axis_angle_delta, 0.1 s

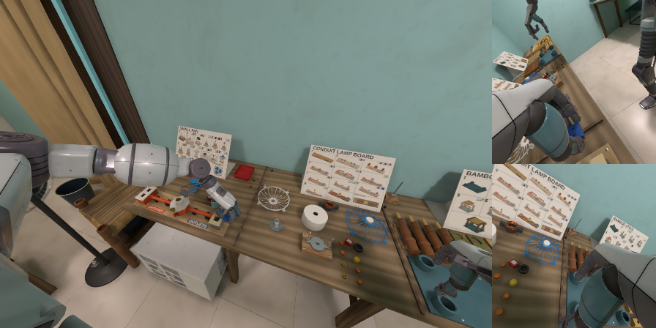R 487 -428 1024, 1 0 -100, 94 -34 1, 50, tips 22 10 153, 22 106 154, 9 54 93. L 518 262 928, 2 -1 -100, 4 100 -1, 27, tips 23 -35 153, 33 -83 154, 9 -83 154. Base. Camera 127 29 1551, 76 27 -60, 34 -94 0

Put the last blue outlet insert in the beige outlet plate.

right position: 0.0 0.0 0.0; rotation: -0.80 0.59 -0.10 0.1; gripper: 5.0; thumb: 0.0 0.0 0.0; middle: 0.0 -0.1 0.0
left position: 0.7 4.6 -0.6; rotation: 0.42 0.15 0.89 1.1; gripper: 1.2; thumb: 0.2 -1.6 -0.4; index: -0.1 0.8 -0.2; middle: 0.0 0.7 -0.2
base: 0.0 0.0 0.0
